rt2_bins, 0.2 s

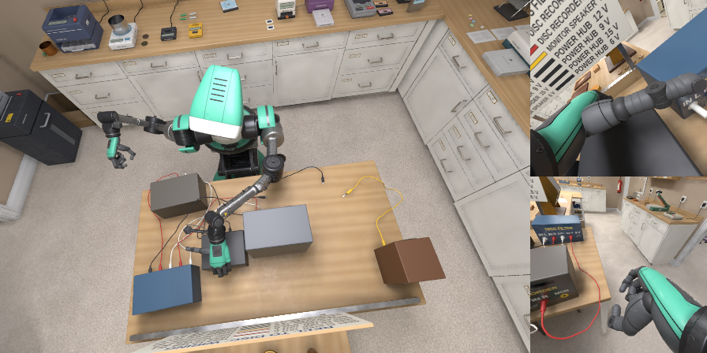R 251 -462 154, 28 39 -88, 82 -57 1, 14, tips 17 26 107, 17 68 107, 6 43 74, -10 40 66, -21 39 60. L 741 -55 105, 16 -4 -99, -99 0 -16, 57, tips 122 -2 32, 21 -74 126, 4 -74 125, -12 -75 122, -27 -76 109. Base. Camera 851 172 1110, -43 -1 -90, 10 99 -5

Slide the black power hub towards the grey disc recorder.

0 128 128 128 128 128 128 218 128 128 128 128 128 128 128 128 128 128 128 128 128 128 128 127 128 113 133 124 129 105 128 128 128 128 128 128 128 128 128 128 128 128 128 128 128 128 128 128
